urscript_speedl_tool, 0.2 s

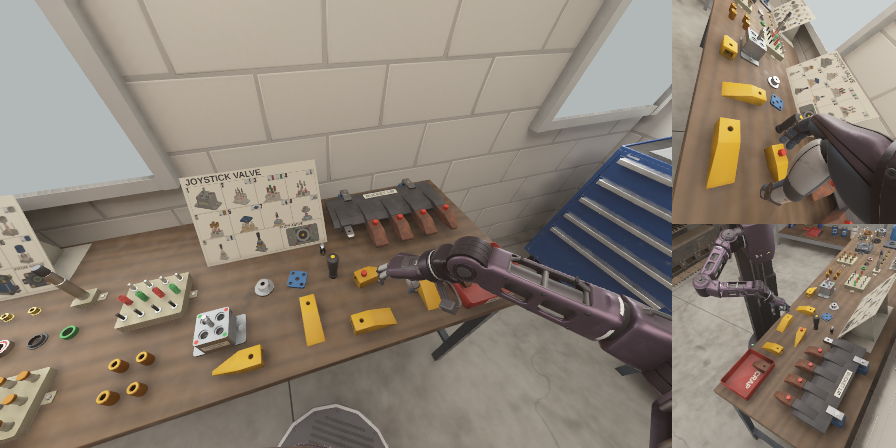R 147 496 278, 5 99 11, -90 0 43, 56, tips 13 5 104, 20 74 105, 5 73 105, -9 34 55, -18 33 50. Base. Camera 652, 0 71 70, 100 0 0

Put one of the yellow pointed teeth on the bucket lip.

speedl(in_tool([0.002, -0.001, -0.001, 0.00, 0.00, 0.00]), a=5)
rq_move(76)
set_thumb([0.000, 0.000, 0.000])
set_index([0.000, 0.000, 0.000])
set_middle([0.000, 0.000, 0.000])
set_ring([0.000, 0.000, 0.000])
set_little([0.000, 0.000, 0.000])
set_base([-0.181, 0.251, -0.32])
